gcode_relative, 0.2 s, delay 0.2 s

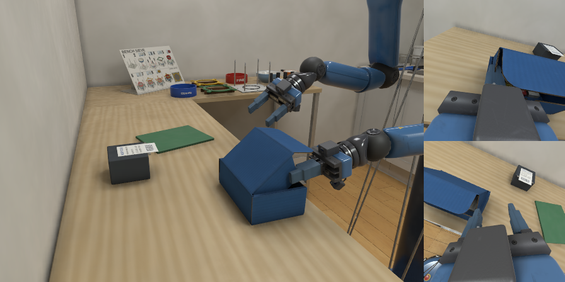R 494 -187 174, 85 10 -51, 32 -87 37, 60. L 552 56 102, 98 -7 -19, -6 -100 3, 2. Base. Camera 972 581 432, -36 -86 -35, -92 39 -1

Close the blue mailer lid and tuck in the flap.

T1 G91 G1 X9.7 Y31.6 Z5.6 A-10.2 B8.1 C8.2 S60.1
T2 G91 G1 X0.0 Y0.0 Z0.0 A0.0 B0.0 C0.0 S0.2
